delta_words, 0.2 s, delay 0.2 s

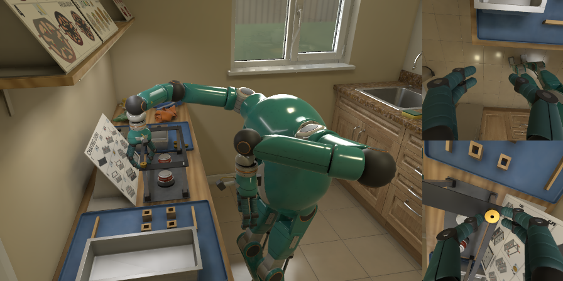R -275 587 1030, 0 100 -1, -86 0 -51, 30, tips 0 -24 146, 12 23 146, -12 23 146. L 89 576 693, 0 100 -1, -17 1 99, 57, tips 0 38 145, 12 -37 147, -12 -37 147. Base. Camera 775, -1 43 90, 100 1 0

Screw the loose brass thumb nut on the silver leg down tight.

R left 1 away 1 ccw 28 close 1t500501500i500500500m500500500 L right 0 open 1t500500500i500499500m500500500 B500500500
